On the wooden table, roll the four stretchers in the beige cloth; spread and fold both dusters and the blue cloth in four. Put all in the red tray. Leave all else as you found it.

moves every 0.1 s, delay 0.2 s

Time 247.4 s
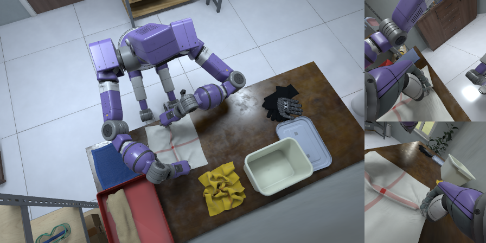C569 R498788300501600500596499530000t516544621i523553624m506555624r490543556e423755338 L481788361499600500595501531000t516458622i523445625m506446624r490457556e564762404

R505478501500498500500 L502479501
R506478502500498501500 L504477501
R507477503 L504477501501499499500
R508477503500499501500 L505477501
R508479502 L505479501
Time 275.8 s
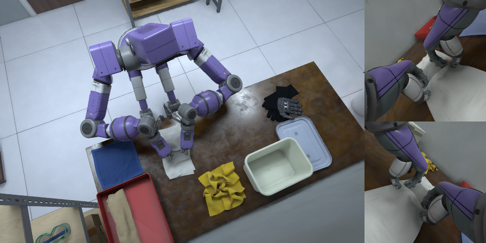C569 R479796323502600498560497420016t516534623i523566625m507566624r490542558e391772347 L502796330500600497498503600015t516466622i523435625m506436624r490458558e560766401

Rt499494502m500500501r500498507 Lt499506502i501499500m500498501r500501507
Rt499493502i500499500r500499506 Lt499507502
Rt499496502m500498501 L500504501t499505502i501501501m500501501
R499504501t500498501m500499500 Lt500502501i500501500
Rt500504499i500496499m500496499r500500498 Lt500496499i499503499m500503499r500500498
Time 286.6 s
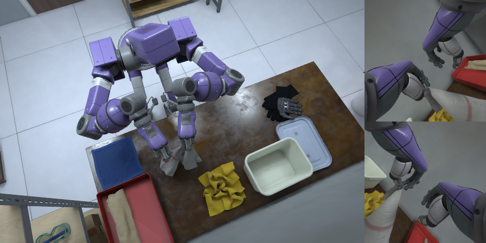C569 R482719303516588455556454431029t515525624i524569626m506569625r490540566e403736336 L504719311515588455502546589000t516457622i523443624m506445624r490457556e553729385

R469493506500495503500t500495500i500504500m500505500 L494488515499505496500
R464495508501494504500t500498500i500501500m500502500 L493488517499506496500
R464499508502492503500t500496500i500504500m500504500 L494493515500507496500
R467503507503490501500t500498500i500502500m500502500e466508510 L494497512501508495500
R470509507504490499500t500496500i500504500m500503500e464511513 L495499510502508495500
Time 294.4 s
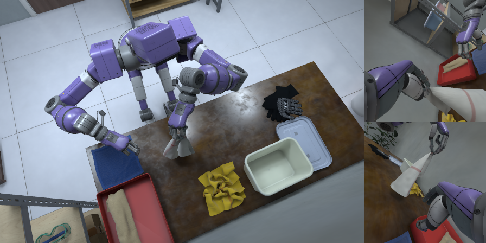C569 R443754316529591471588463470053t515513624i524581626m506581626r490540566e352757368 L498714318516586453562529573000t516457622i523443624m506445624r490457556e555725388

R503502506491497504500t500499500 L501500488502509495500
R504503506491497504500t500498500i500501500m500502500 L501500488501509495500
R505503505491497504500m500501500 L501500488501509495500
R506504505491497504500i500502500m500501500 L501500488501509495500
R506504505491497504500 L501500488502509495500
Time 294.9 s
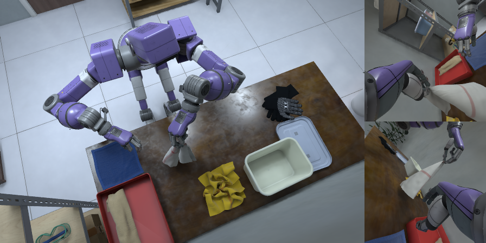C569 R444756319525588458591465480056t515511624i524582626m506583626r490540566e351757369 L498714312516586452575521563000t516457622i523443624m506445624r490457556e552724385

R506504505491497504500t500499500m500501500 L501500489502509495500t500493498
R506504504491497504500m500501500 L501500489501509495500
R507504504490496504500t500498500i500502500m500502500 L501500489501509495500
R508505504491496504500 L501500490502509495500i499505499
R509505504492496504500t500498500i500502500m500502500 L500500491502509495500t501493497m500504498
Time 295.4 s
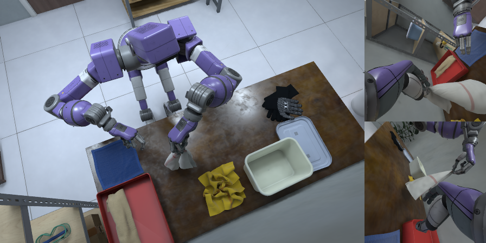C569 R447757321521581446595469490059t515510624i524584626m506584626r490540566e351758369 L499714306516586452586512550000t516457622i523443624m506445624r490457556e547722382

R511505504492495503500 L500500491501509495500
R514506504492495503500t500498500i500502500m500502500 L500500491501509495500
R517507504492495503500 L501501491502509494500t501492497
R519507504492494503500t500498500i500502500m500502500 L501501491502509494500
R521508504492494503500 L501501491502509495500
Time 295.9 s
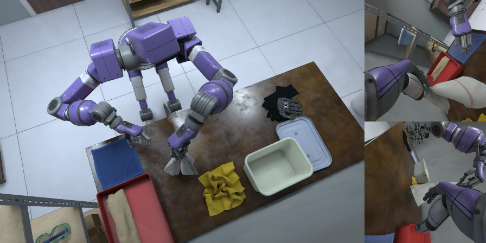C569 R453760322521573436597475503064t515508624i524586626m506586625r490540566e356763366 L499714301516586452593503536000t516457622i523443625m506445624r490457556e540718379

R523508504492495503500t500498500i500502500m500502500 L500501492501509495500
R524509504493495502500 L500502492501509495500
R524509504493495502500t500498500 L500502493502509495500
R519507503494496502500m500501500 L500501494501507496500
R513505502495497502500 L500500496501505497500
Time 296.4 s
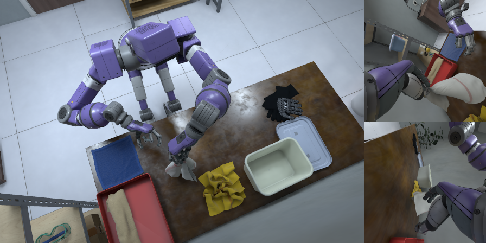C569 R465764324524565428597481515068t515505624i524589626m506589625r490540566e366771361 L500715296516586452598492519000t516457622i523443625m506445624r490457556e532713376

R507503501
L500500500
hold
hold
hold
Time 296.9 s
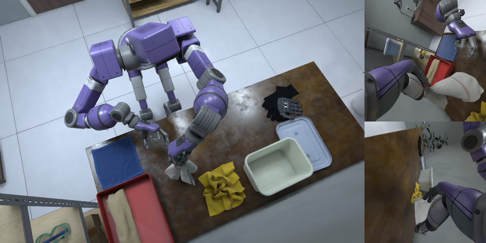C569 R470766325526561425597484520070t515504624i524589626m506589625r490540566e369773359 L500715295516587453599489513000t516457622i523443625m506445624r490457556e529711376

hold
hold
hold
hold
hold
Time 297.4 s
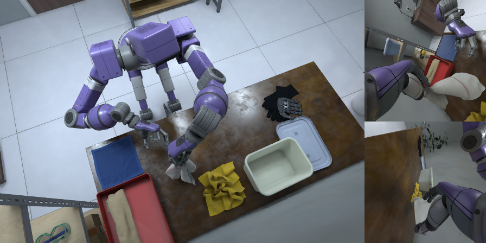C569 R470766325526561425597484520070t515504624i524589626m506589625r490540566e369773359 L500715295516587453598489513000t516457622i523443625m506445624r490457556e529711376

hold
hold
hold
hold
hold
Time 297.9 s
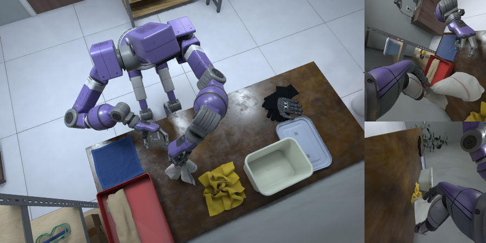C569 R470766325526561425597484520070t515504624i524589626m506589625r490540566e369773359 L500715295516587453598489513000t516457622i523443625m506445624r490457556e529711376

hold
hold
hold
hold
hold
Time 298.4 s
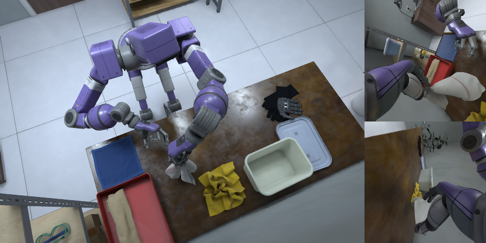C569 R470766325526561425597484520070t515504624i524589626m506589625r490540566e369773359 L500715295516587453598489513000t516457622i523443625m506445624r490457556e529711376

hold
hold
R497498498503501497500
R494496497507503495500
R490495495510505492500
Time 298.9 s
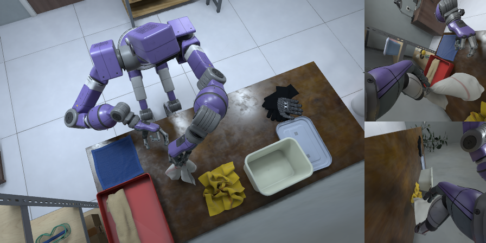C569 R469765324526562426597482519070t515504624i524589626m506589625r490540566e369773360 L500715295516587453598489513000t516457622i523443625m506445624r490457556e529711376

R488494494512507491500
R488494493513508490500
R489494492514508489500
R490495491514507489500
R491496491513507489500
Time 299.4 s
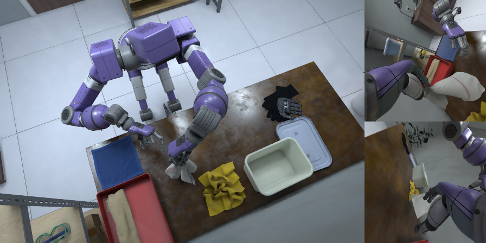C569 R464763322529572438593464502070t515504624i524589626m506589625r490540566e364772363 L500715295516587453598489513000t516457622i523443625m506445624r490457556e529711376

R492496491513508490500
R493497491514508490500
R494497491514507489500
R494498491513507489500
R495498491513508490500
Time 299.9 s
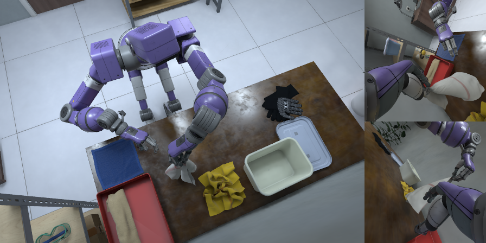C569 R460761318537580453584449479070t515504624i524589626m506589625r490540566e362773366 L500715295516587453598489513000t516457622i523443625m506445624r490457556e529711376

R496499490513508490500
R497499490513507490500
R497499490513507489500
R498499491513508489500
R499500491513508490500
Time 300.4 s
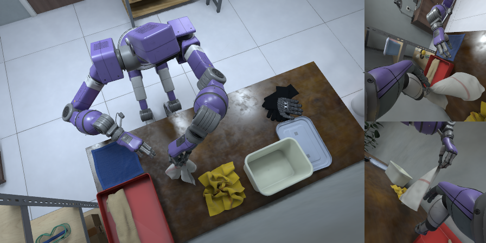C569 R458760313547582467569443455070t515504624i524589626m506589625r490540566e364777367 L500715295516587453598489513000t516457622i523443625m506445624r490457556e529711376

R500500491513507490500
R500500491513507490500
R501500490514507490500
R502501489515507490500
R504502488516506491500
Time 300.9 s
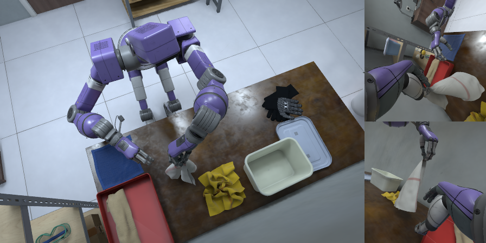C569 R459760308559578481549446431070t515504624i524589626m506589625r490540566e368781367 L500715295516587453598489513000t516457622i523443625m506445624r490457556e529711376

R506502487516505492500
R508503485515505492500
R508504484515505492500
R509505484515505492500
R510505483516506492500
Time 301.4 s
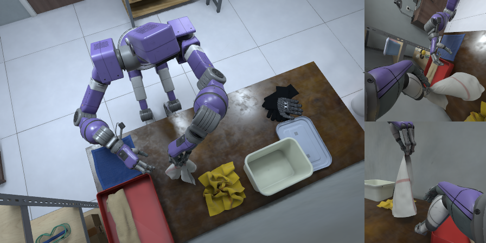C569 R462762302569572495536460416070t515504624i524589626m506589625r490540566e375783363 L500715295516587453598489513000t516457622i523443625m506445624r490457556e529711376

R511506483516506492500
R511507484515505492500
R512508486515505491500
R511507489515506491500
R511507491516506492500
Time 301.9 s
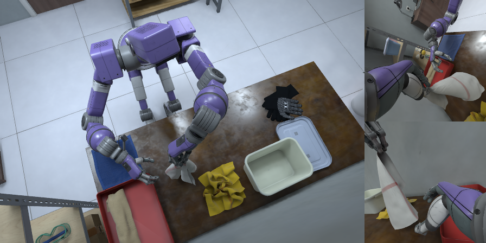C569 R469764294579561508523482404070t515504624i524589626m506589625r490540566e385785359 L500715295516587453598489513000t516457622i523443625m506445624r490457556e529711376

R510508493515505493500
R511508496509503495500
R513508499
R516509501
R517510502500500500500
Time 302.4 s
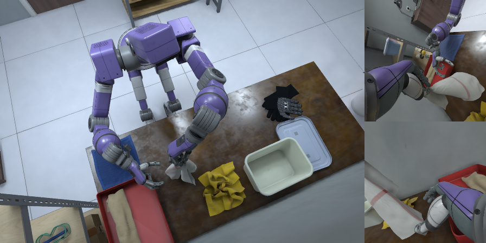C569 R475768291586550513516500401070t515504624i524589626m506589625r490540566e392788359 L500715295516587453598489513000t516457622i523443625m506445624r490457556e529711376

R519511503
R519511504
R516510504
R511507503
R506503502
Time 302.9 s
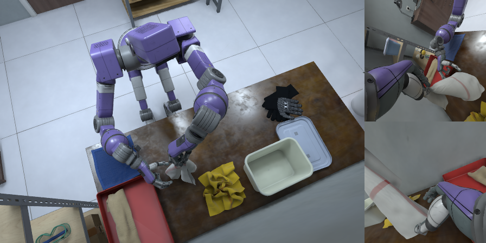C569 R484773293586550514516500401070t515504624i524589626m506589625r490540566e398791360 L500715295516587453598489513000t516457622i523443625m506445624r490457556e529711376

R502501501
hold
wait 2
R497499500i500501500
R495497499t500505500i500499500m500498500
R494497499t500502500
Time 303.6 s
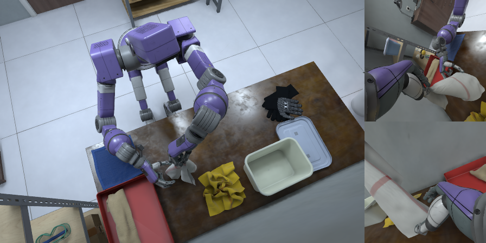C569 R485774293586550513516500401070t515504624i524589626m506589625r490540566e398791360 L500715295516587453598489513000t516457622i523443625m506445624r490457556e529711376

R496497499t500504500i500497500m500495500
Rt500504500i500496500m500495500
R499499500
Rt500504500i500496500m500495500
Rt500504500i500496500m500496500
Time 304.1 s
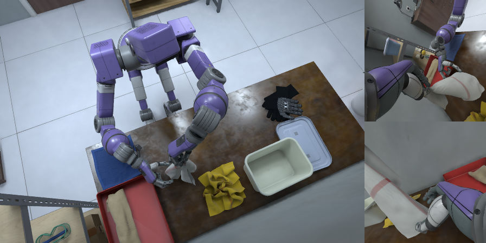C569 R483773293586550513516500401059t515510625i524585626m506583625r490540566e397790360 L500715295516587453598489513000t516457622i523443625m506445624r490457556e529711376

Ri500496500
Rt500501500i500499500
Rt500506499i500497499m500496499r500500499
Rt500501500i500499500m500499500r500500501
Rt500506499i500496499m500496499r500500499
Rt500501500i500496500m500498500r500500501
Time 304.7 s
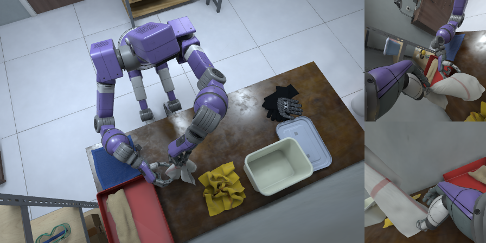C569 R483773293586550513516500401048t515516624i524580625m506578625r490540566e397791360 L500715295516587453598489513000t516457622i523443625m506445624r490457556e529711376

Rt500504500i500498500r500500499
Rt500500501i500499501r500500501
Rt500503500i500499500m500499500r500499500
Rt500507499i500496499m500496499r500500498
Rt500502500i500496500m500497500r500500501
Rt500503500r500501500
